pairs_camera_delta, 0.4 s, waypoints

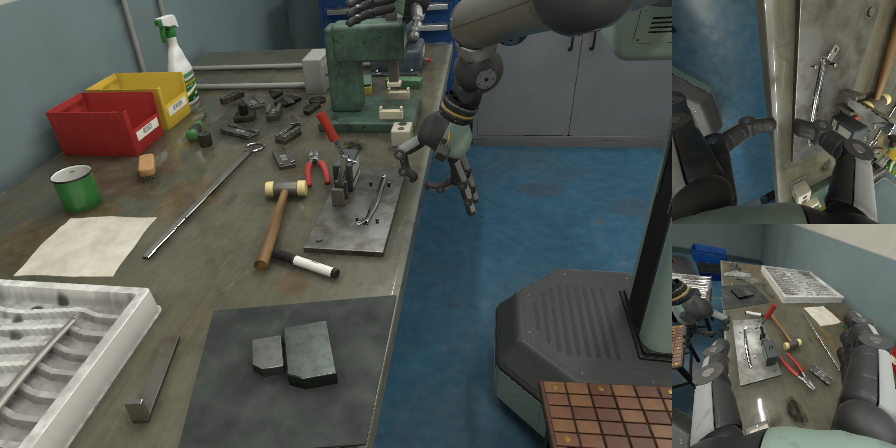R 95 -409 1110, -57 68 -47, -82 -47 32, 126, tips 0 -75 145, 23 74 147, 0 74 147, -23 74 147. L 154 -72 999, -31 74 59, -90 -43 8, 16, tips 0 18 129, 23 -102 130, 0 -16 131, -23 -103 129. Camera 559, -10 -84 -53

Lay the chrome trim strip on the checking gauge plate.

R: position x=-1 y=+0 z=+1 | L: position x=+4 y=+0 z=-7 rotation rx=-0.1 ry=+0.1 rz=+0.0 grip=-1 thumb thumb_x=+0 thumb_y=+0 thumb_z=+0 index index_x=+0 index_y=-1 index_z=-1 middle middle_x=+0 middle_y=+0 middle_z=+0 ring ring_x=+0 ring_y=+0 ring_z=+0
